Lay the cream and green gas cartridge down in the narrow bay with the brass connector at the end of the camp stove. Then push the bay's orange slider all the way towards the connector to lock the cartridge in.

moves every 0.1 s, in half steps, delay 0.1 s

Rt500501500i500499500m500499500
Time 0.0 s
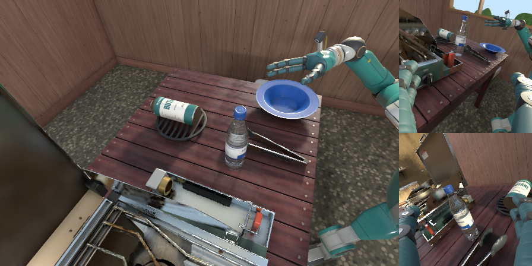C550 R557591379408507462466532588126t500425646i512574647m488574647e669635405 L558607224477514596596485525126t500575645i512426647m488426647e632644162

R488506503506500499500t500509500i500491500m500491500
R469516509513500499500t500509502i500497501m500497501
R445528514520502500500t500514504i500490503m500490503
R426536520528504498500t500502499i500497499m500497499
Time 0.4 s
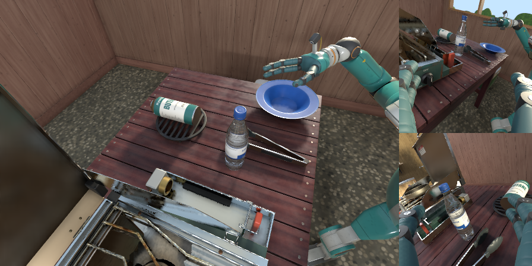C550 R550595381408511463466524591117t500434647i512568648m488568648e665633409 L558607224477514596596485525126t500575645i512426647m488426647e632644162

R416542523533506499500i500498499m500498499
R413544521533510499500i500501498m500501498
R413544518532514496500t500500499i500498499m500498499
R414544516532516496500t500503501i500497501m500497501
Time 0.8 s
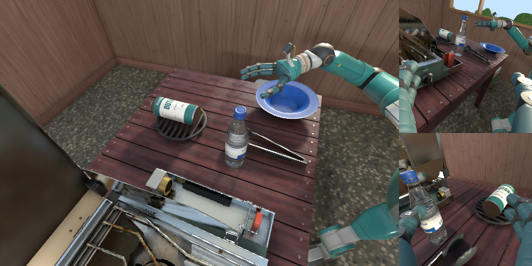C550 R534603385406519471471504596114t500434646i512565647m488565647e655628415 L558607224477514596596485525126t500575645i512426647m488426647e632644162

R416544513528520496500t500518502i500486502m500486502
R417542509525524496500t500501500i500500499m500500499
R419538506524528495500t500509501i500493501m500493501
R423534503519530494500t500493499i500504499m500504499
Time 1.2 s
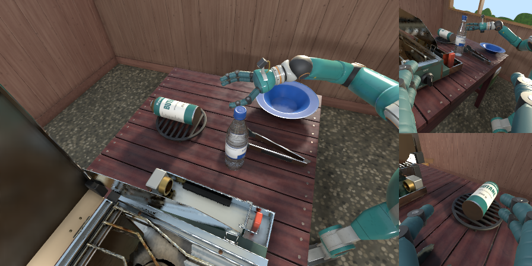C550 R513614389404527493488483598099t500442647i512559648m488559648e633626419 L558607224477514596596485525126t500575645i512426647m488426647e632644162

R428530500515530493500t500495498i500503499m500503499
R434526496510532493500
R439520495505534489500t500497499
R444516496499532487500
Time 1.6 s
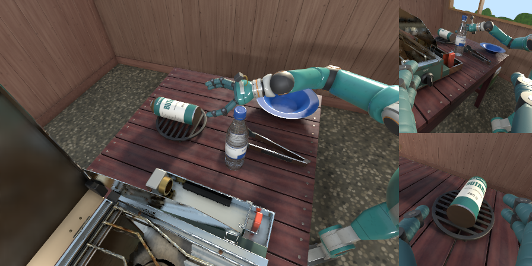C550 R500620389406532515507475597106t500438645i512561647m488561647e617626418 L558607224477514596596485525126t500575645i512426647m488426647e632644162

R447510498493530485500
R452504502489526482500
R458498504483520480500
R462494507479514477500
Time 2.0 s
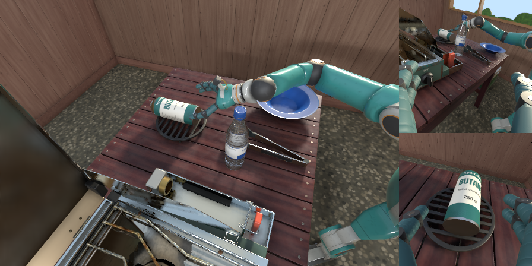C550 R488621390416544532525479594107t500437646i512561647m488561647e597617415 L558607224477514596596485525126t500575645i512426647m488426647e632644162

R466490512476508478500
R471488516475502477500
R474488518474496478500
R477486518475494480500
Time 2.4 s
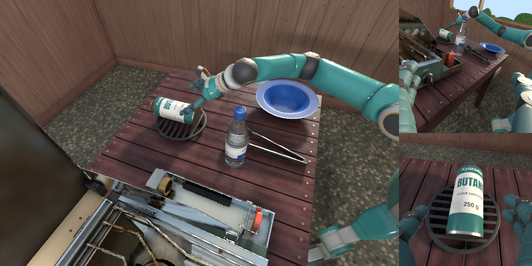C550 R482620393427563527528492596107t500437646i512561647m488561647e588607411 L558607224477514596596485525126t500575645i512426647m488426647e632644162

R483490513482496487500
R494496505494498495500
R500500500
hold
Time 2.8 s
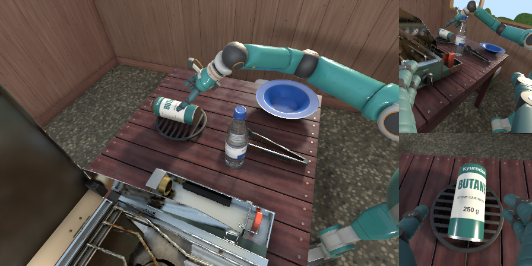C550 R479618395432571518525500597107t500437646i512561647m488561647e584604409 L558607224477514596596485525126t500575645i512426647m488426647e632644162

Rt500502500i500499500m500499500
R489508505t500506500i500495500m500495500
R473520510
R459532515t500501500i500499500m500499500
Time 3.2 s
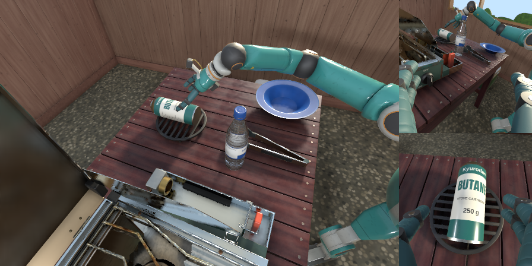C550 R477619395432571518525500597101t500440646i512559647m488559647e584604409 L558607224477514596596485525126t500575645i512426647m488426647e632644162

R454540519t500509501i500493501m500493501
R461546516499498502500t500501500i500498500m500498500
R472548512t500506501i500493501m500493501
R482546507t500515500i500486500m500486500
